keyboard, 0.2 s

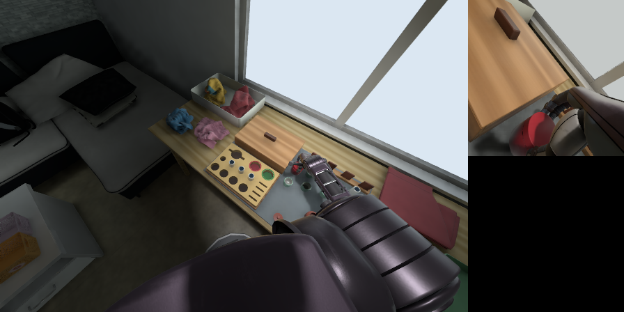R 328 698 387, 0 100 0, 34 0 94, 44, tips 12 8 104, 20 65 105, 5 65 105, -8 36 47, -18 35 43. Base. Head -21 57. Camera 1510, 0 84 54, 100 0 0

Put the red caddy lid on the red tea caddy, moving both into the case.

> a6 r37 w1 q1 x15 thumb 0 -4 2 index 0 1 0 middle 0 1 0
